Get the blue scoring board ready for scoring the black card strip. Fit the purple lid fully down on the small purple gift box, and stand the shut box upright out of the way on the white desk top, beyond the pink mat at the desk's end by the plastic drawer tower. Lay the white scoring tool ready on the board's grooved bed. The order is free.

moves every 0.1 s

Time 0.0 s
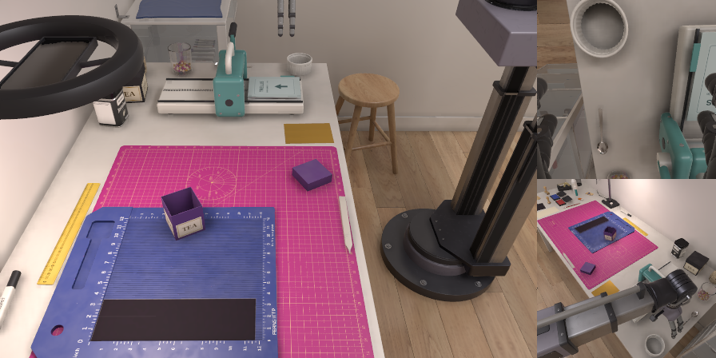C541 R515644608500600500499500400126t518426647i518574647m482574647r482426647e539583601

hold
R501500492500502500500t500506500i500494500m500494500r500506500
R502500480500504500500t500512500i500489500m500489500r500511500
R503500464500507500500t500511500i500489500m500489500r500511500
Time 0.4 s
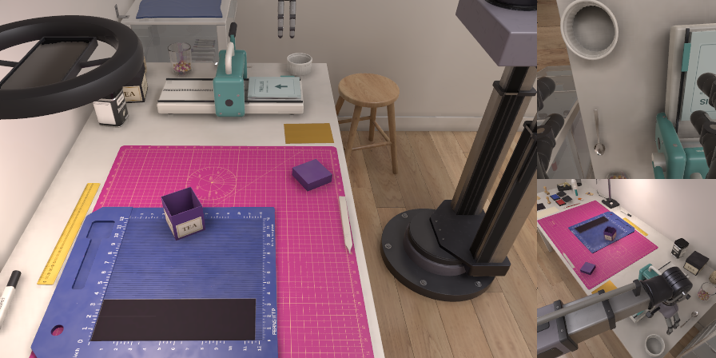C541 R516644603500600500495500400114t518435647i518565647m482565647r482435647e540583598

R504500452500510500500t500509499i500490499m500490499r500510499
R505500446500511500500t500506500i500489500m500489500r500511500
R506500443500512500500t500505500i500496500m500496500r500504500
R505500443499512500500t500505500i500495500m500495500r500505500
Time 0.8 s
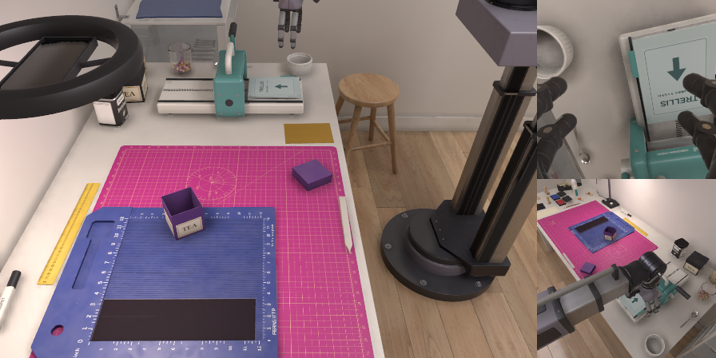C541 R518644580500600501479501402096t518444647i518555647m482555647r482445647e543583579

R505500444499512500500t500498500i500494500m500494500r500506500
R505500443499512500500t500510501i500476499m500476499r500524499
R505500444500512500500t500502500i500499500m500499500r500501500
R505500444499511500500t500508500i500495500m500495500r500505500
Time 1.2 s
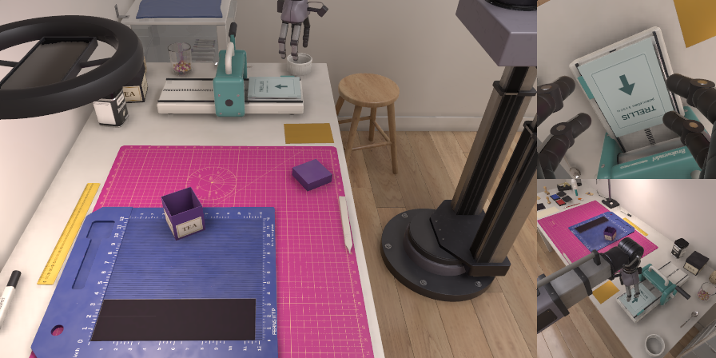C541 R520644556500600501462501407079t518449647i518544647m482544647r482456647e545583559

R505500444499511500500t500498499i500511500m500511500r500489500
R505500444499512500500
R505500443499512500500
R505500443499512500500
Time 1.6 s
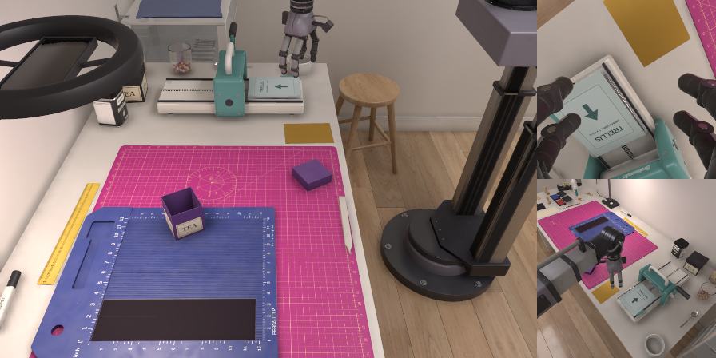C541 R523644533500600500448500415088t518448647i518551647m482551647r482449647e547583540

R505500443500512500500
R505500443500512500500
R505500444499511500500
R505500445499511500500
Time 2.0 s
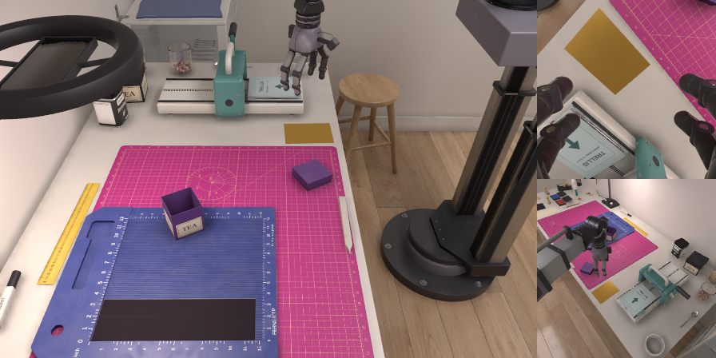C541 R525644509500600501434500425088t518448646i518552647m482552647r482448647e548583520

R505500445499512500500
R505500443499512500500
R505500444499512500500
R505500444499512500500
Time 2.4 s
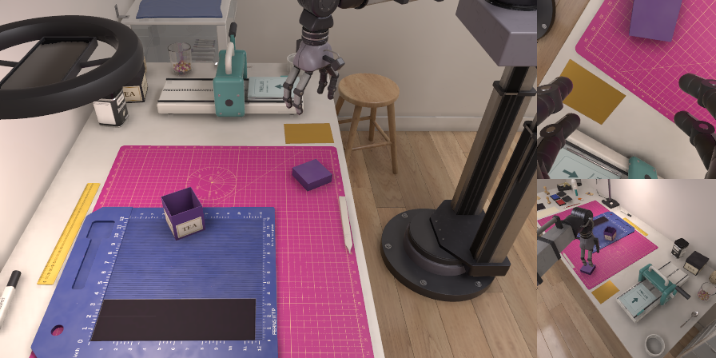C541 R527644486500600500422500438088t518448646i518552647m482552647r482448647e549583500

R505500444500511500500
R505500449500510500500
R504500461499508500500
R502500475499505500500
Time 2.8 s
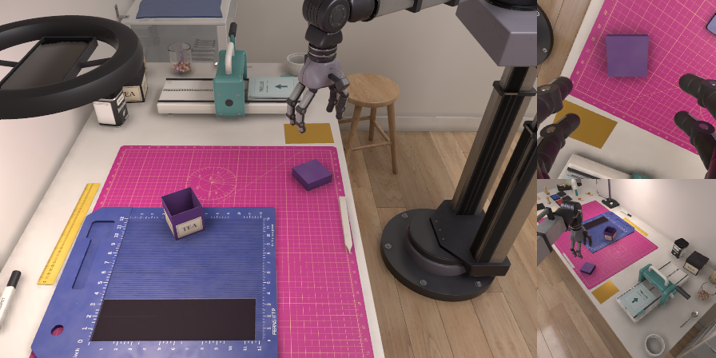C541 R529644467500600500414500449088t518448646i518552647m482552647r482448647e550583482

R501500489499502500500
hold
hold
hold
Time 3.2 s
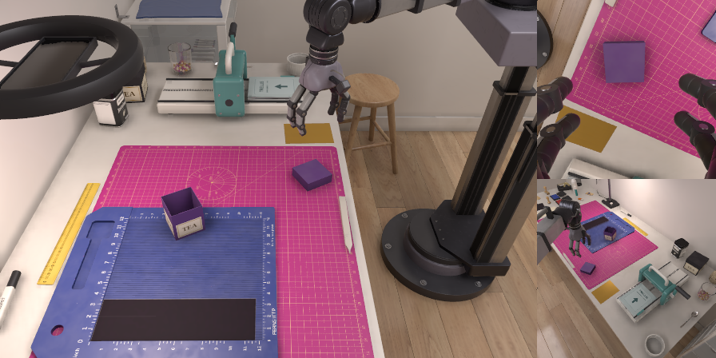C541 R529644465500600500414500450088t518448646i518552647m482552647r482448647e550583479

hold
hold
R500504500e499504500
R500511500e499511500
R500518500e499518500
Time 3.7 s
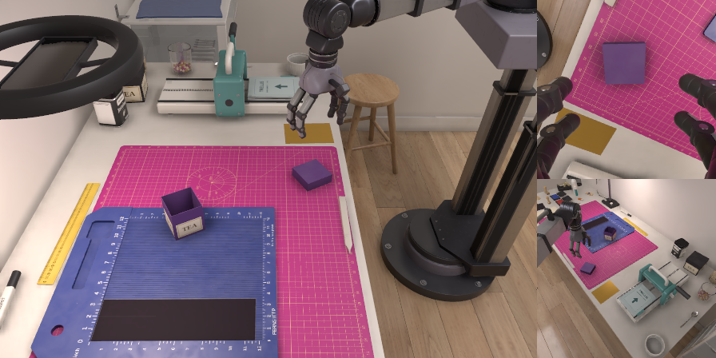C541 R529647465500600500414500450088t518448646i518552647m482552647r482448647e550584480

R500524500e499521500
R500529500e499523500
R500530500e499523500
R500529500e499523500
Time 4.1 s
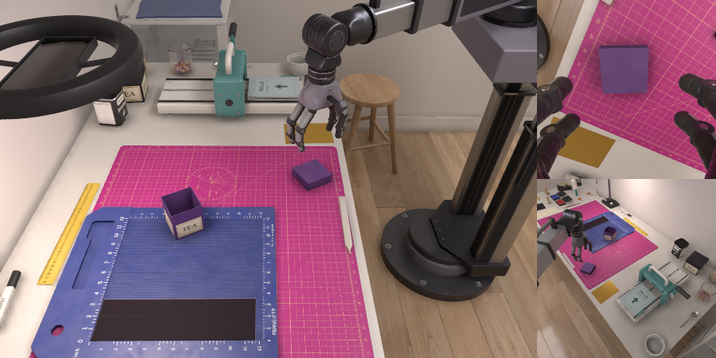C541 R529657465500600500414500450088t518448646i518552647m482552647r482448647e550594480

R500530500e499523500
R500530500e499523500
R500530500e499523500
R500529500e499523500
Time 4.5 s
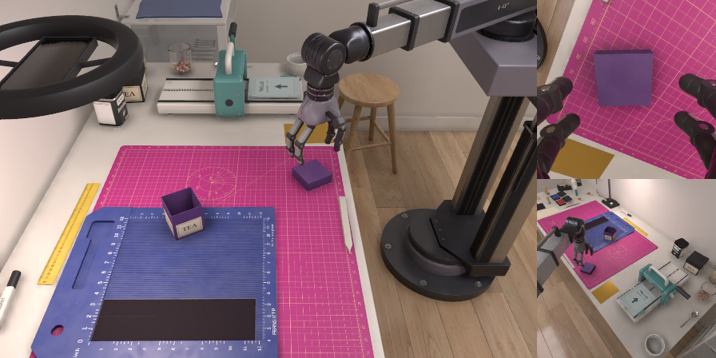C541 R529667465500600500414500450088t518448646i518552647m482552647r482448647e550604480

R500530500e499523500
R500530500e499523500
R500526500e499523500
R500521500e499521500
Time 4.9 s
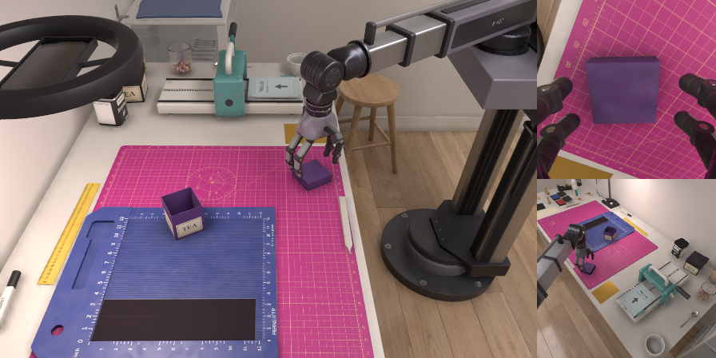C541 R529677465500600500414500450088t518448646i518552647m482552647r482448647e550614480

R500512500e499512500
hold
hold
hold
hold
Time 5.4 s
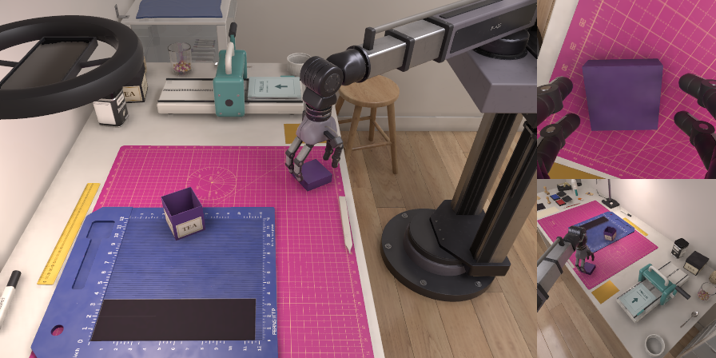C541 R529679465500600500414500450088t518448646i518552647m482552647r482448647e550617480

R499500504
R498500507500501500500
R499500506
hold
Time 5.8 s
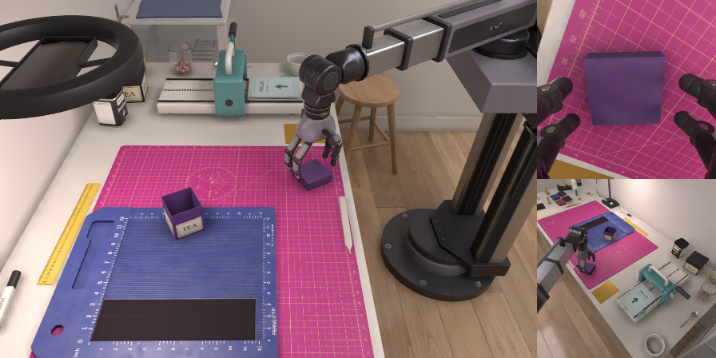C541 R529679467500600500413500450088t518448646i518552647m482552647r482448647e550617481

hold
hold
R500502500
R500509500e499509499
R500516500e499516499
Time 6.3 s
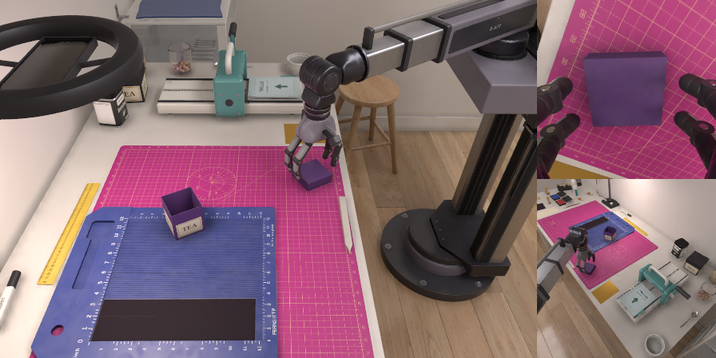C541 R529680467500600500413500450088t518448646i518552647m482552647r482448647e550618481

R500519500e499519499
R500515500e499515499
hold
R500501500
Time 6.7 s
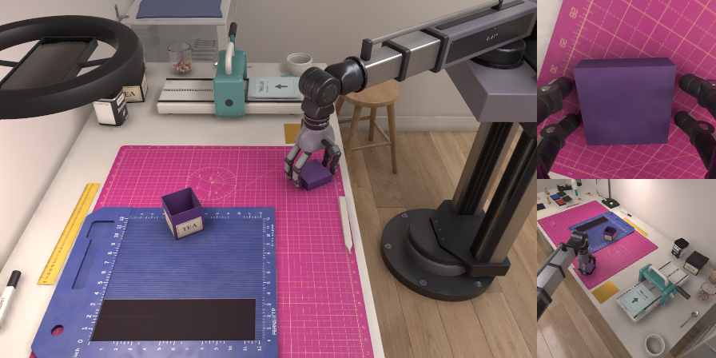C541 R529686467500600500413500450088t518448646i518552647m482552647r482448647e550624481

hold
hold
Rt500503500
Rt500509500i500496500m500496500r500504500
Rt500507500
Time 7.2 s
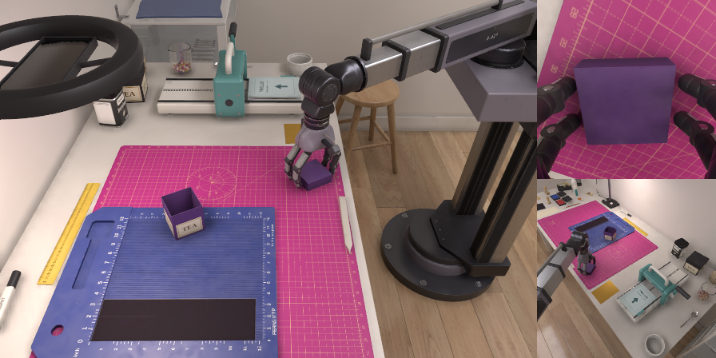C541 R529686467500600500413500450081t518454647i518550647m482550647r482450647e550624481

Rt500503500i500496500m500496500r500505500
Ri500495500m500495500r500505500
Rr500505500
Rt500501500i500495500m500495500r500505500
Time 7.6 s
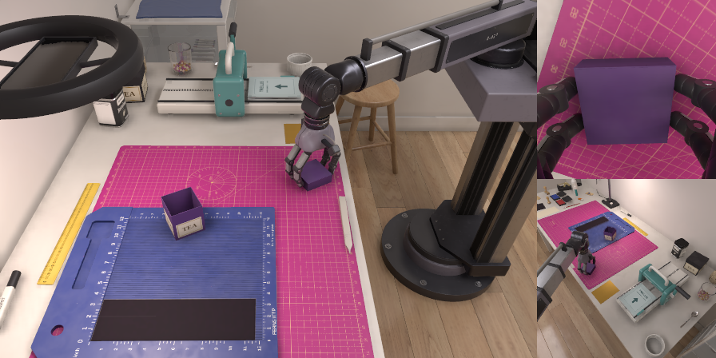C541 R529686467500600500413500450075t518455647i518545647m482545647r482456647e550624481

Rt500502500i500495500m500495500r500505500
Rt500504500i500495500m500495500r500500499
Rt500505500i500501500m500501500
Rt500502500i500497500m500497500r500504500
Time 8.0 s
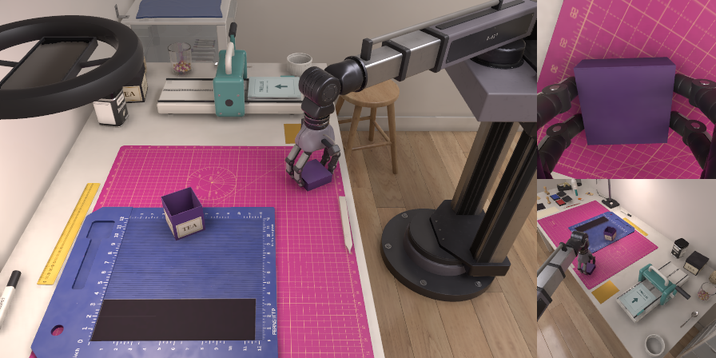C541 R529686467500600500413500450071t518457647i518544647m482544647r482456646e550624481

Ri500496500m500496500r500505501
hold
Rr500503500
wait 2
R500498500
R500492500e499492499
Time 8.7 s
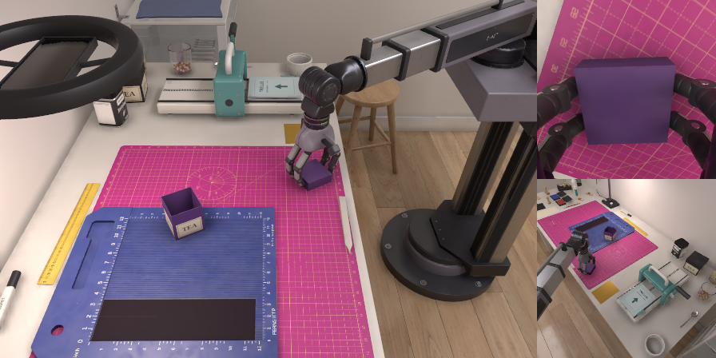C541 R529685467500600500413500450071t518456647i518543647m482543647r482457647e550624481

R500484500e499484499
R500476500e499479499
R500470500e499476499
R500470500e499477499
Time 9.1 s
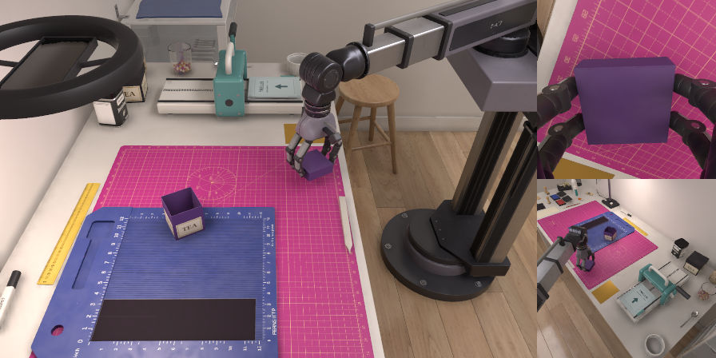C541 R529676467500600500413500450071t518456647i518543647m482543647r482457647e550616481

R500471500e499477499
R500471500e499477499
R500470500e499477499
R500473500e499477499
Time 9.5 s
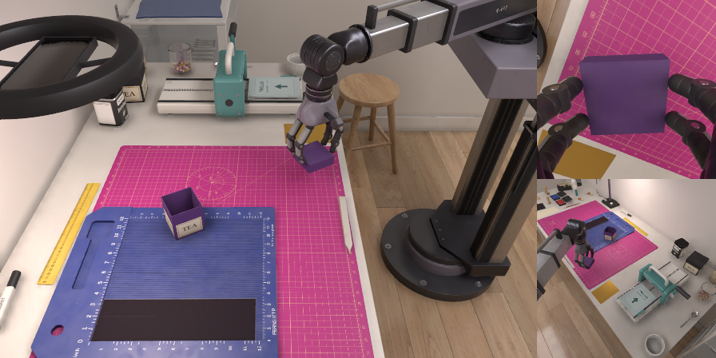C541 R529667467500600500413500450071t518456647i518543647m482543647r482457647e550606481

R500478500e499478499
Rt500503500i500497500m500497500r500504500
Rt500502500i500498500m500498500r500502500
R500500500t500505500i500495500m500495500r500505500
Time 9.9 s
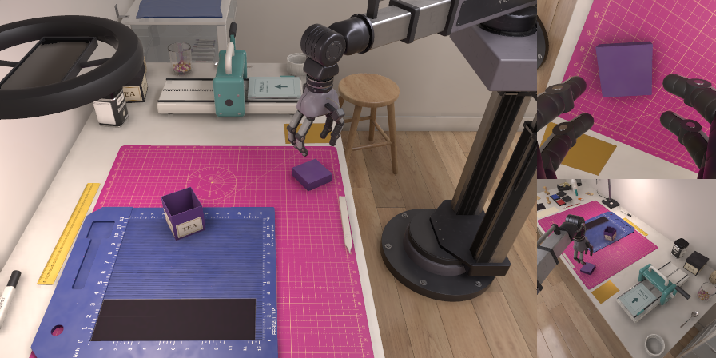C541 R529662467500600500413500450063t518459647i518538647m482538647r482461647e550600481

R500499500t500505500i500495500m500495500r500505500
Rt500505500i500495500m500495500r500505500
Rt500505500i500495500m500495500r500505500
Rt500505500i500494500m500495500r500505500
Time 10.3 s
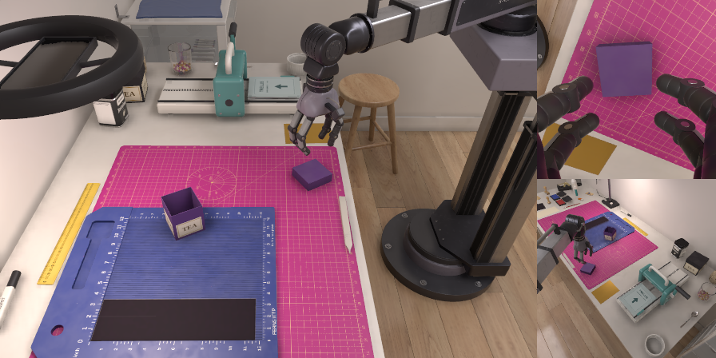C541 R529661467500600500413500450050t518466647i518532647m482532647r482467647e550600481

Rt500505500i500494500m500494500r500505500
Rt500505500i500494500m500494500r500505500
Rt500505500i500494500m500494500r500505500
R500500500500499500500t500498500i500505500m500504500r500497500
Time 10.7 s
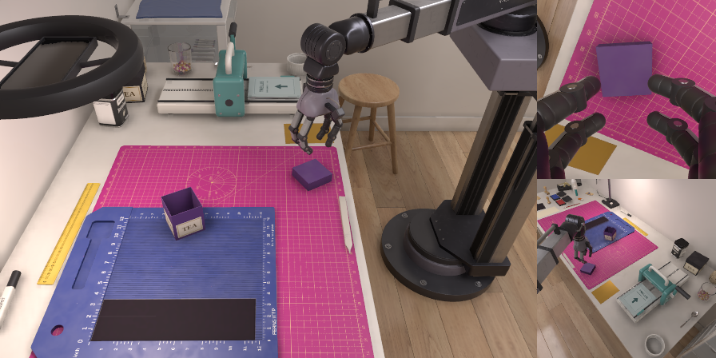C541 R529661467500600500413500450038t518472647i518525647m482526647r482473647e550600481

R500500501500495500500t500491500i500512500m500512500r500490500
R501500503500492500500t500485500i500517500m500517500r500484500
R501500502500494500500t500483500i500518500m500518500r500482500
Rt500485500i500516500m500516500r500484500
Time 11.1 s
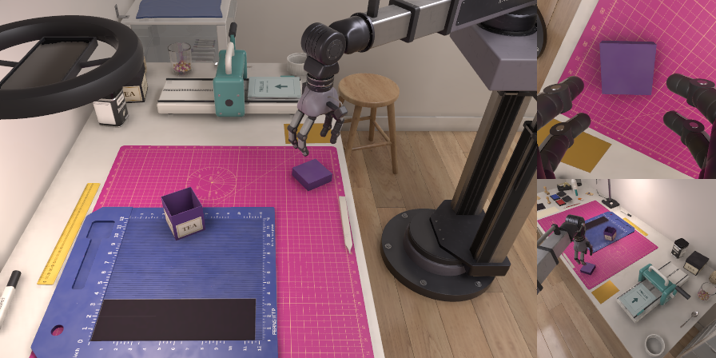C541 R529661468500600500418500443074t518454647i518544647m482544647r482455647e550600482

hold
Ri500505499m500505499
R500501501
R500505500e500505500
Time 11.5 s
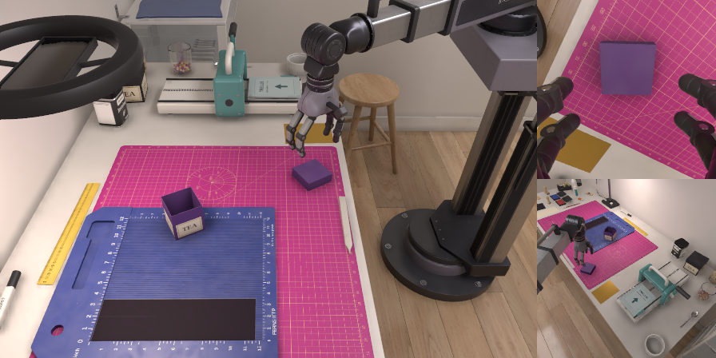C541 R529662468500600500418500443088t518448647i518551647m482552647r482448647e550600482

R500513500e500513499
R500521500e500519499
R500527500e500523500
R500529500e499524499
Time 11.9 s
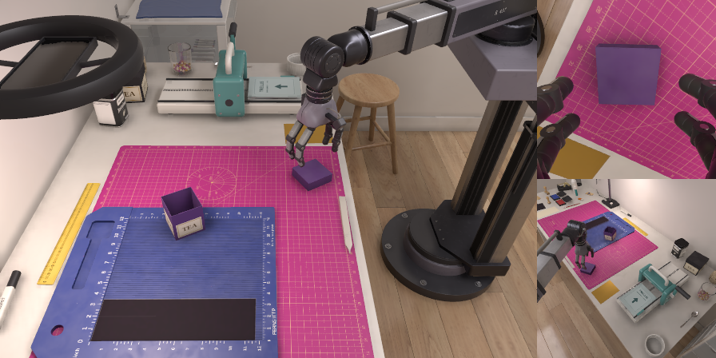C541 R529669468500600500418500443088t518448647i518552646m482552646r482448647e550607482

R500529500e499523499
R500526500e500523499
R500519500e500519499
hold
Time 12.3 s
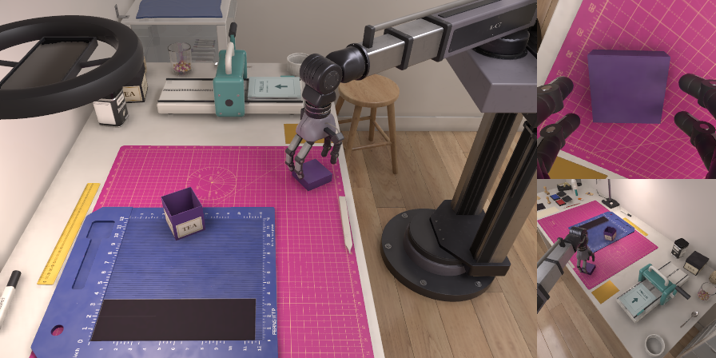C541 R529679468500600500417500443088t518448647i518552646m482552646r482448647e550617482

hold
hold
hold
hold
R499500499500503500500
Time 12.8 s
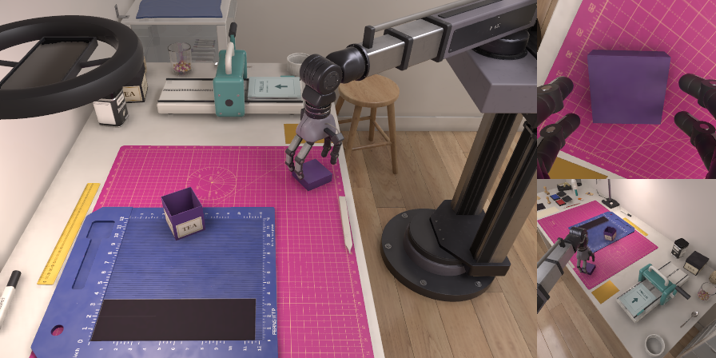C541 R529679468500600500417500443088t518448647i518552646m482552646r482448647e550617482

R499500498500505500500
R499500498500504500500
hold
hold
hold
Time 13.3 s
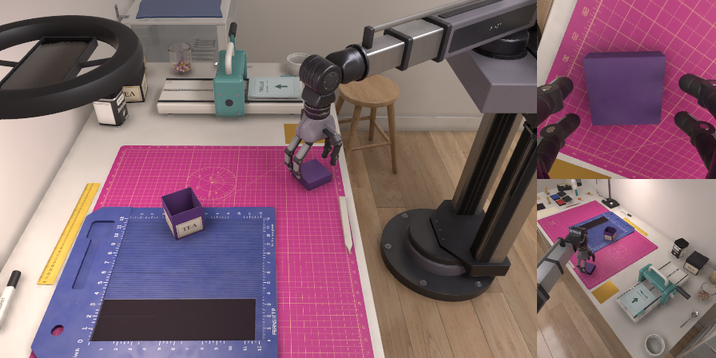C541 R529679467500600500415500448088t518448647i518552646m482552646r482448647e550617482

R500505500e500505499
R500513500e500513499
R500519500e500519499
R500518500e500518500
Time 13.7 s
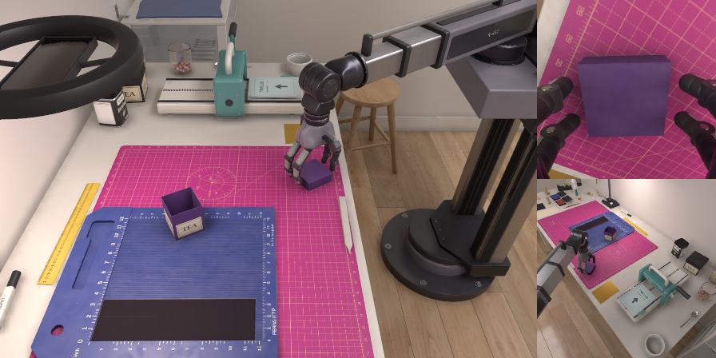C541 R529684467500600500415500448088t518448647i518552646m482552646r482448647e550622482

R500511500e500511500
hold
hold
Rt500503500i500499500m500499500
Rt500508500i500495500m500494500r500504500
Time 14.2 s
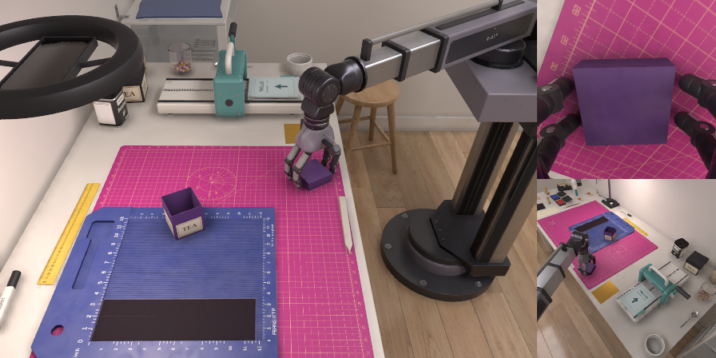C541 R529686467500600500415500448087t518449647i518552646m482552646r482448647e550624482

Rt500507500
Rt500503500i500495500m500494500r500504500
Ri500495500m500495500r500505500
Ri500495500m500495500
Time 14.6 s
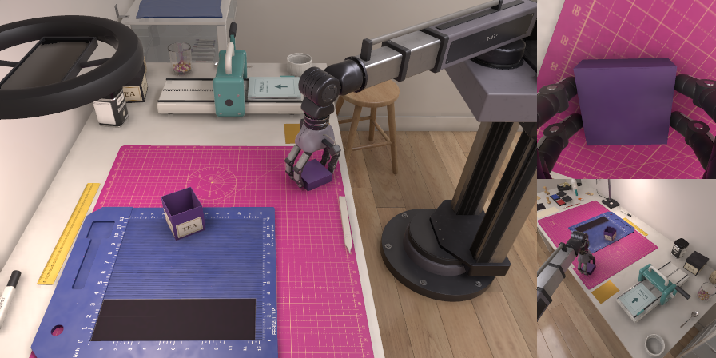C541 R529686467500600500415500448075t518455647i518546646m482545646r482453647e550624482

Rt500501500i500495500m500495500r500505500
Rt500502500i500495500m500495500r500505500
Rt500504500i500495500m500500501r500500499
Rt500501500i500497500m500497500r500503500
Rt500501500i500497500m500496500r500504500
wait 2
R500499500
R500495500e500495499
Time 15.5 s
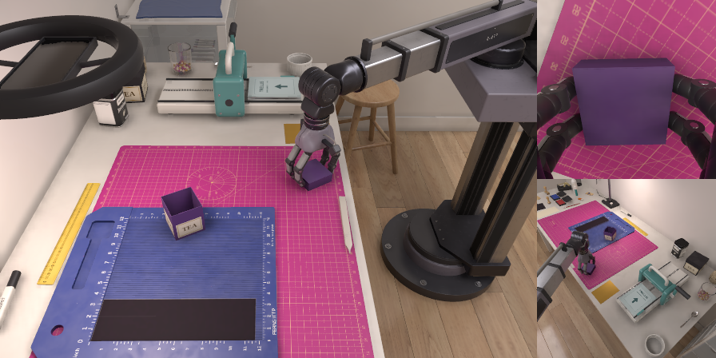C541 R529686467500600500415500448071t518455647i518542646m482542647r482455647e550624482

R500488500e500488499
R500479500e500481499
R500473500e500477500
R500470500e500477500
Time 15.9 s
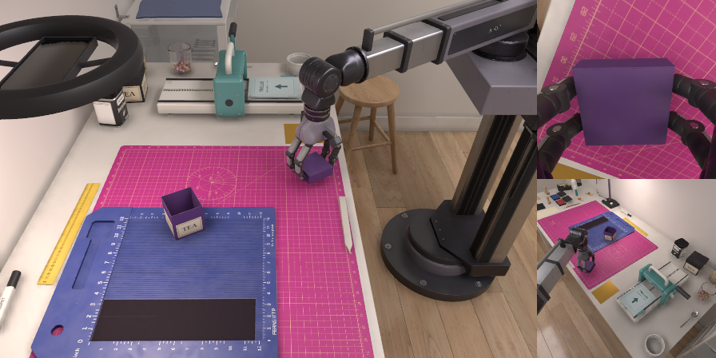C541 R529679467500600500415500448071t518455647i518542646m482542647r482455647e550617481

R500471500e500477500
R500470500e500477500
R500470500e500477500
R500471500e500477500
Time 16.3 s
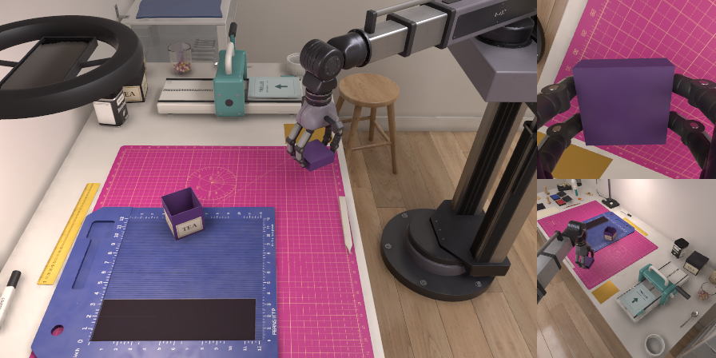C541 R529669467500600500415500448071t518455647i518542646m482542647r482455647e550607482

R500476500e500477500
R500483500e500484500
hold
hold
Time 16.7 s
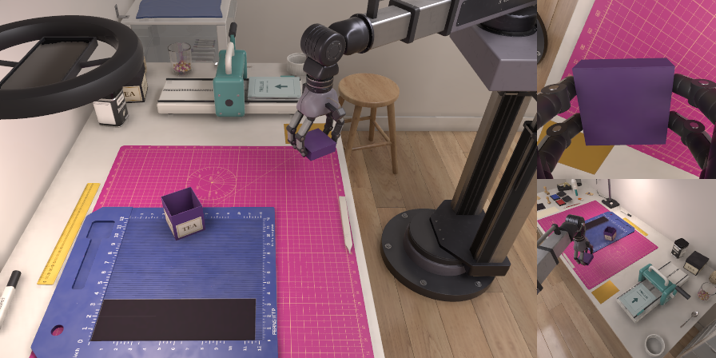C541 R529662467500600500415500448071t518455647i518542646m482542647r482455647e550600482

hold
hold
hold
R489500494
R476500487500501500500
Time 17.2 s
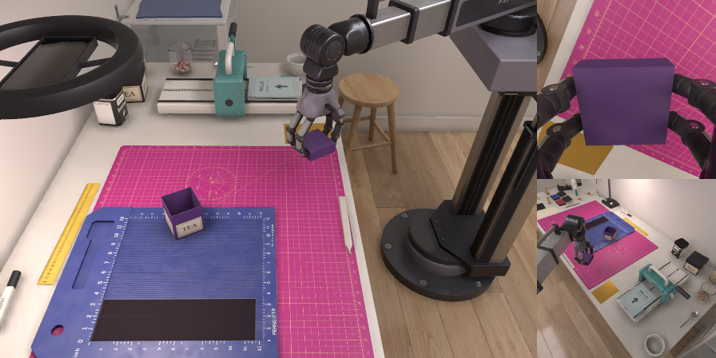C541 R528662467500600500415500448071t518455647i518542646m482542647r482455647e549600481

R461501478
R453501473
R449500471500501500500
R449500471
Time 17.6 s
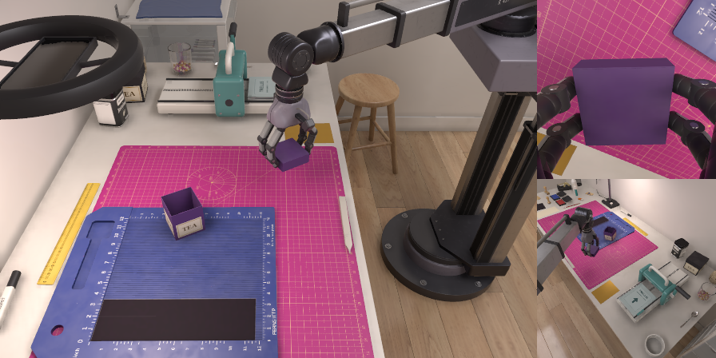C541 R510662456500600500414500449071t518455647i518542646m482542647r482455647e531601470

R450500472
R449500471
R448500471500501500500
R448500472
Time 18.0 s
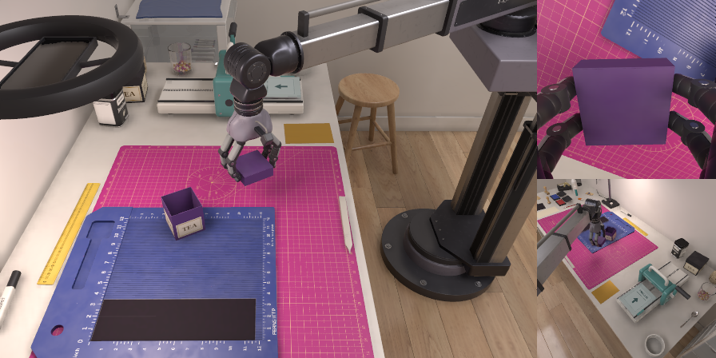C541 R489662444500600500414500449071t518455647i518542646m482542647r482455647e509601458

R449500472
R449500472500501501500
R449500471
R450500472
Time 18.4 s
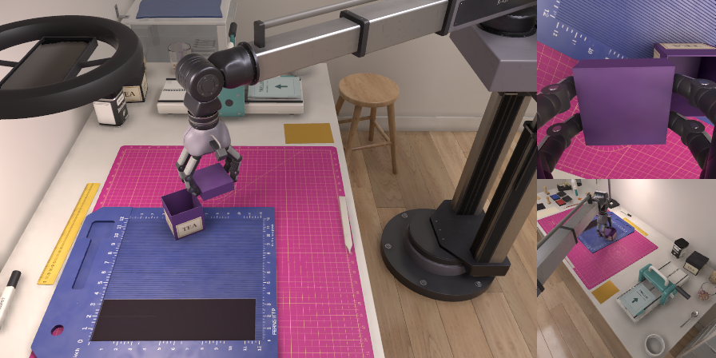C541 R467662432500600500413500451071t518455647i518542646m482542647r482455647e488601445

R459500477500501500500
R468500482
R483500490
hold
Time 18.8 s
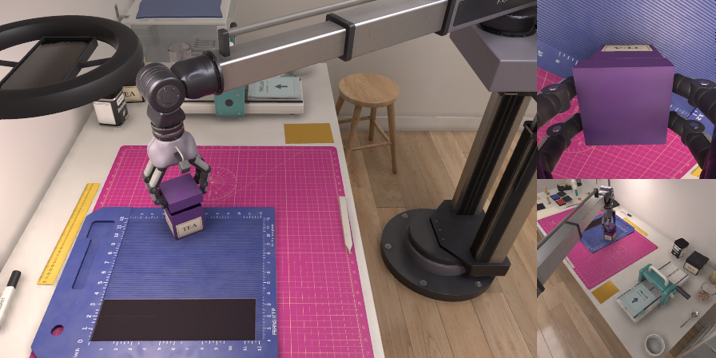C541 R454662424500600501413501451071t518455647i518542646m482542647r482455647e475601437

hold
hold
R499500500
R499500501500501500500
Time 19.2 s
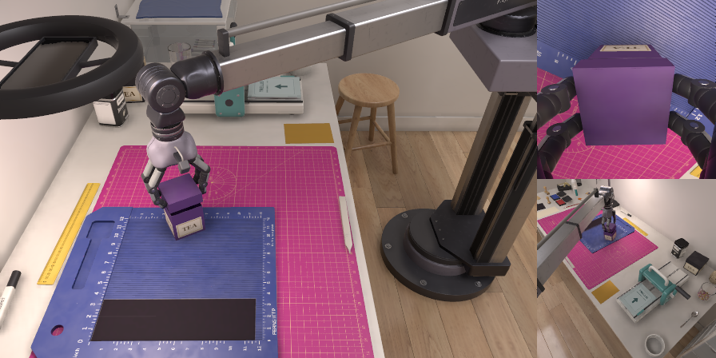C541 R454662424500600500413500451071t518455647i518542646m482542647r482455647e475601437

hold
hold
hold
R500501499
R500505499e501505500
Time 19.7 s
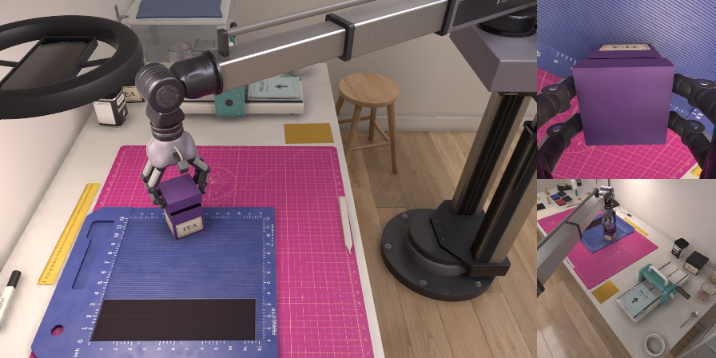C541 R454662424500600500412500452071t518455647i518542646m482542647r482455647e475601438

R500508500e501508501
R500507500e501507501
hold
hold
hold
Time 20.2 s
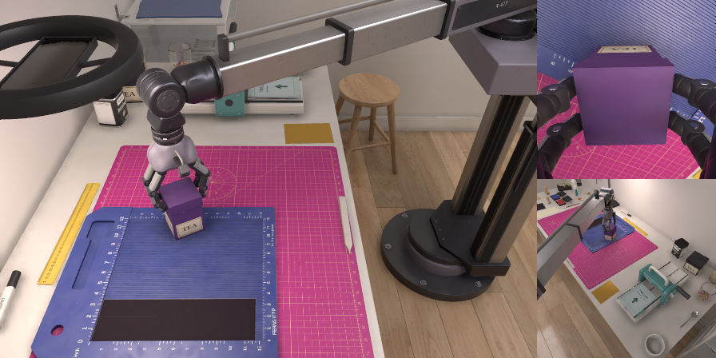C541 R454665424500600500412500452071t518455647i518542646m482542647r482455647e475603437

R500503500e501503501
R500510500e501510501
R500517500e501517501
R500519500e501519501
